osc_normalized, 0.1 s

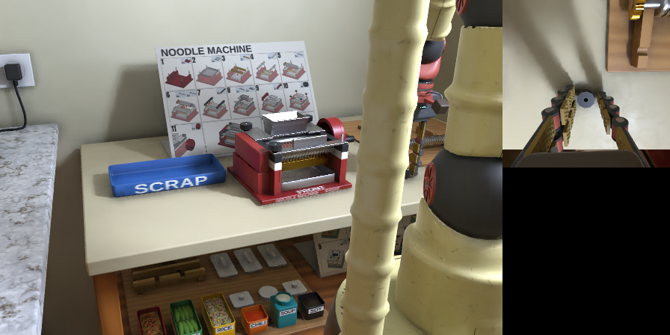R 455 -227 25, -1 1 -100, 5 -100 -1, 35. Camera -359 430 432, 87 -30 -38, -32 -95 0

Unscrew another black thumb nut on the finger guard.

[0.000, 0.010, 0.088, -0.003, -0.004, -0.035, 0.47]
